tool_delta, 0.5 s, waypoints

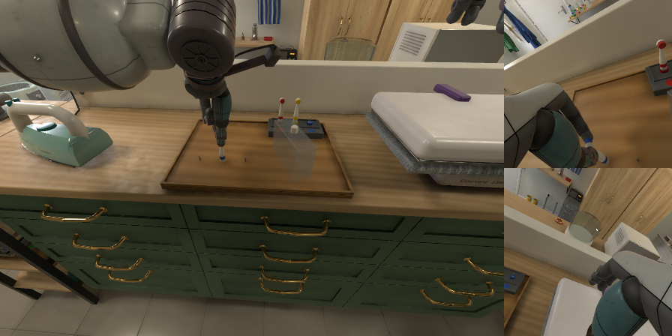R 349 20 383, 0 100 0, 31 0 95, 119, tips 21 -14 152, 30 130 154, 6 130 155. L -80 256 423, 2 100 -1, 36 -1 -93, 1, tips 22 -43 153, 24 -74 154, 9 -55 82. Camera 341, 0 65 76, 100 0 0

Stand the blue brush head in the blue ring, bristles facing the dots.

R500500500 L497503501501499408499t501491498i501509497m500499497
